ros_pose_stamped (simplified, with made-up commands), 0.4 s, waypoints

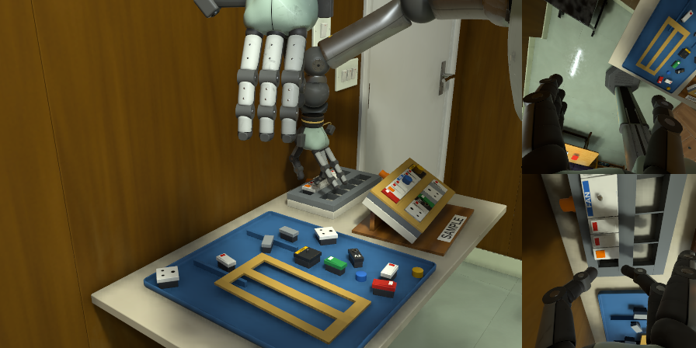R 532 -500 86, 5 -1 -100, -92 39 -5, 35, tips 0 -27 144, 23 98 133, 0 26 146, -23 100 132. L 419 244 456, 0 0 -100, 0 -100 0, 126, tips 0 76 145, 23 -74 147, 0 -74 147, -23 -74 147. Base. Camera 279 813 598, 27 -90 -35, -96 -28 -2
right_pose: {position: {x: 0.5317, y: -0.5002, z: 0.0862}, orientation: {x: -0.550, y: 0.835, z: -0.020, w: 0.017}}
right_gripper: {position: 0.0348}
right_thumb: {thumb_x: 0.0000, thumb_y: -0.0266, thumb_z: 0.1444}
right_index: {index_x: 0.0230, index_y: 0.0980, index_z: 0.1333}
right_middle: {middle_x: 0.0000, middle_y: 0.0259, middle_z: 0.1464}
right_ring: {ring_x: -0.0230, ring_y: 0.0999, ring_z: 0.1317}
left_pose: {position: {x: 0.4186, y: 0.2444, z: 0.4564}, orientation: {x: -1.000, y: -0.001, z: 0.001, w: 0.001}}
left_gripper: {position: 0.1261}
left_thumb: {thumb_x: 0.0000, thumb_y: 0.0757, thumb_z: 0.1449}
left_index: {index_x: 0.0230, index_y: -0.0741, index_z: 0.1465}
left_middle: {middle_x: 0.0000, middle_y: -0.0741, middle_z: 0.1465}
left_ring: {ring_x: -0.0230, ring_y: -0.0741, ring_z: 0.1465}
base: {forward: 0.0000, left: 0.0000, turn_left: 0.000}

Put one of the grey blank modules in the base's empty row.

right_pose: {position: {x: 0.5373, y: -0.3424, z: 0.0914}, orientation: {x: -0.533, y: 0.846, z: -0.001, w: 0.004}}
right_gripper: {position: 0.0535}
right_thumb: {thumb_x: 0.0000, thumb_y: -0.0367, thumb_z: 0.1450}
right_index: {index_x: 0.0230, index_y: 0.1026, index_z: 0.1289}
right_middle: {middle_x: 0.0000, middle_y: 0.0346, middle_z: 0.1468}
right_ring: {ring_x: -0.0230, ring_y: 0.1022, ring_z: 0.1290}
left_pose: {position: {x: 0.4187, y: 0.2460, z: 0.4560}, orientation: {x: -1.000, y: 0.000, z: 0.001, w: 0.001}}
base: {forward: 0.0000, left: -0.0001, turn_left: 0.000}
